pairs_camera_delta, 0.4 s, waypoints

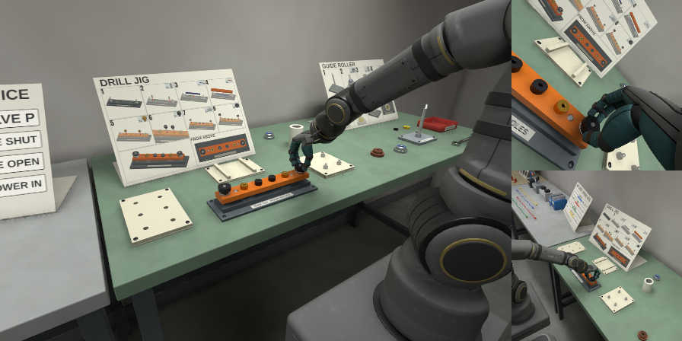R 117 -15 724, -2 85 52, -44 -48 76, 21, tips 10 24 104, 21 57 105, 5 59 105. Base. Camera 369, 0 -90 -44

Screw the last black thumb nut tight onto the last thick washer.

position x=+0 y=+0 z=+1 rotation rx=+0.0 ry=+8.3 rz=+4.0 grip=-16 thumb thumb_x=+10 thumb_y=+30 thumb_z=-14 index index_x=-4 index_y=-17 index_z=-6 middle middle_x=+0 middle_y=-15 middle_z=-6 | base forward=+0 left=+0 turn_left=+0.0
